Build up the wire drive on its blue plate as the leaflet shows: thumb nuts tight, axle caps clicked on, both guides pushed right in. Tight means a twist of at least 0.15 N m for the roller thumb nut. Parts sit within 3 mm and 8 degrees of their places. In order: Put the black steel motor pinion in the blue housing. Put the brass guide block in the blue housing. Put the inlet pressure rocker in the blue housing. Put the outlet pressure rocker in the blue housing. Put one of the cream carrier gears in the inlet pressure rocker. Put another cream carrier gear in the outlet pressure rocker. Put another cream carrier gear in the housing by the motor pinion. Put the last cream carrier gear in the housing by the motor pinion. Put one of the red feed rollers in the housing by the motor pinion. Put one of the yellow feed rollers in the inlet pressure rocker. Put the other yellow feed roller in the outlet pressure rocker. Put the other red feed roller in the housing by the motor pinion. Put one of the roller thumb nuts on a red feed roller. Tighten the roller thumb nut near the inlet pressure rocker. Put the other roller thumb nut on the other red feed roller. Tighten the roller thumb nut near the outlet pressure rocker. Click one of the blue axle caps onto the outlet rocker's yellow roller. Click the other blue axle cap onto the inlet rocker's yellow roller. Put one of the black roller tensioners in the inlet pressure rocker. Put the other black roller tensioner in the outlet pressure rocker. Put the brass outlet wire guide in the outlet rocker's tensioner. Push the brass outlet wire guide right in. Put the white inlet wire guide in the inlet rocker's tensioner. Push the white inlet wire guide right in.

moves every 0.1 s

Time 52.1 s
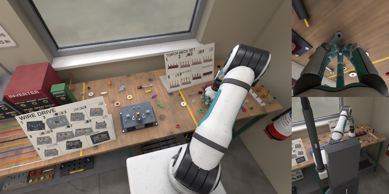C553 R613704396500600500404500472012t500487647i514496647m509512647r492511647l486495646e577567335

Rt500505500i495501500m497496500r503496500l505502500
Rt500505500i495501500m497496500r503496500
Rt500500499i495502500m497495500r504495500l505501500
Rt500500499i498500499m499499499r500499499l506502499
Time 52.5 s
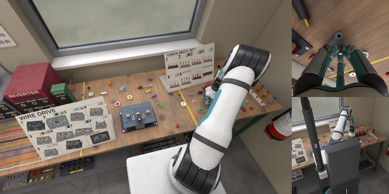C553 R614703396500600500404500472007t500488647i511497648m507509648r493509649l489496648e577567335

Rl506502500
Rt500512494i484505490m490487490r510486489l514505490
Rt500521488i472509480m483476480r518476480l526508479
Rt500520488i472509480m483476480r517476480l526508478
Rl525508480
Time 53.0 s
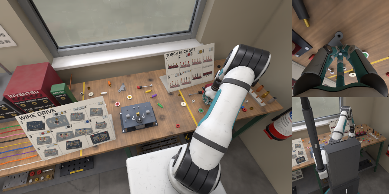C553 R613704395500600500404500472004t500490646i509497647m506508647r494508647l491497647e577567335

Ri474509480
Rm484478480
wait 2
R499486499
R499474499500501500500
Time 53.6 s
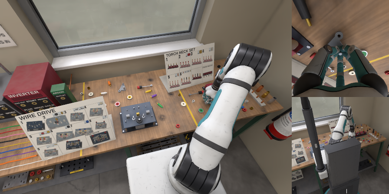C553 R613702395500600500404500472003t500490647i509497647m506508647r494507647l491497647e576566334

R499470498500505500500
R499474497500510500500t500520486i472509478m483476479r518476478l526508479
R499483497500518500500t500523484i469510475m482474475r520474474l529509476
R498491497499526500500t500525482i467511471m480471472r521472471l532510473
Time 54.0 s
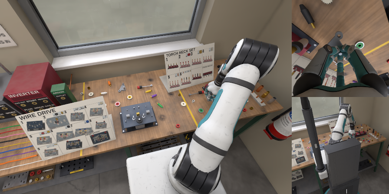C553 R613691395500600500400500493003t500490646i509497647m506508647r494507647l491497647e574560330

R498495496499531500500t500526481i466512469m479470470r522470469l533510471
R497496496500533500500
R497496495500534500500
R497495494500534500500
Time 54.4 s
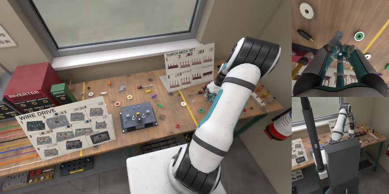C553 R612690393500600500410500543003t500490646i509497647m505508647r494507647l491497647e573558329

R497495494500534500500
R497496494500535500500
R497497494500535500500
R497497495500534500500
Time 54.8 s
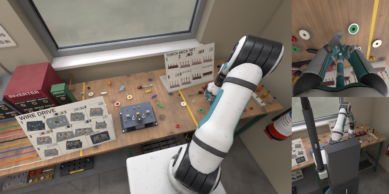C553 R611688391500600500444500583003t500490646i509497647m505508647r494507647l491497647e573556327

R497496495500534500500
R496496494500534500500m480470470l532510472
R496497494500534500500
R497497494500534500500
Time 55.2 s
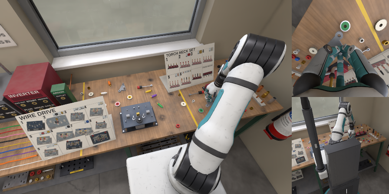C553 R610687389500600500486500599003t500490646i509497647m505508647r494507647l491497647e572555326

R497496494500534500500
R497496494500533500500
R497497495500529500500
R498498495500523500500
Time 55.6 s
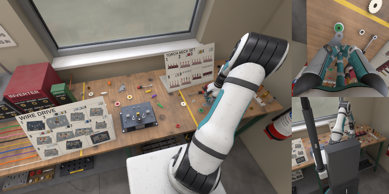C553 R608686387500600500539500592003t500490646i509497647m505508647r494507647l491497647e571553324

R499499497500513500500t499526480r522471468l532509473
hold
R500499499500501500500
hold
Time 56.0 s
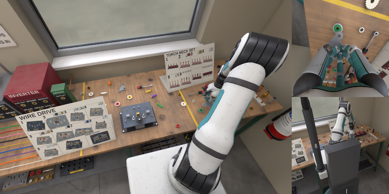C553 R608687387500600500546500589003t500490646i509497647m505508647r494507647l491497647e571553324

R499498499
hold
B500506500
R500499499 B499516500
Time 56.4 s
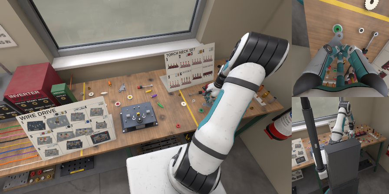C553 R608687387499600500546500589003t500490646i509497647m505508647r494507647l491497647e570553324

B498527500
Rt499527480i465511469l531509474 B497538501
B497547501
B497554500
